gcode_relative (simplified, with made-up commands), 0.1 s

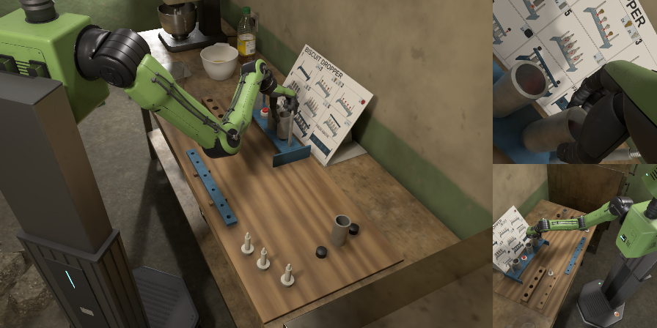R 517 -451 162, -15 -22 -96, 80 -59 1, 40, tips 15 18 124, 24 73 126, 6 73 125, -10 43 56. Base. Camera -622 -697 969, 71 24 -66, 32 -95 0

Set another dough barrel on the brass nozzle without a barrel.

G91 G1 X0.4 Y-0.4 Z-1.9 A0.0 B0.1 C0.2 S24.6
